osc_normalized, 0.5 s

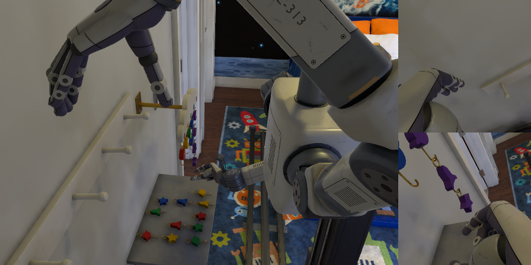R 336 -437 151, 88 -16 -44, -23 -97 -11, 26, tips 15 18 124, 15 76 125, 6 43 74, -10 40 66, -21 39 59. L 414 368 921, 0 0 -100, -100 0 0, 96, tips 15 12 123, 21 -106 124, 4 -106 125, -13 -107 122, -28 -104 102. Base. Camera 310 763 1120, 1 -85 -53, -100 -1 0

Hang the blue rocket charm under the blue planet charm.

[0.123, 0.094, -0.411, 0.029, 0.569, 0.045, 0.46, 0.000, 0.000, 0.000, 0.000, 0.000, 0.000, 0.000, 0.000, 0.000, 0.000, 0.000, 0.000, 0.000, 0.000, 0.000, 0.000, 0.000, 0.000, 0.000, 0.000, 0.000, -1.00, 0.000, 0.000, 0.000, 0.000, 0.000, 0.000, 0.000, 0.000, 0.000, 0.000, 0.000, 0.000, 0.000, 0.000, 0.000, 0.000, 0.000, 0.000]
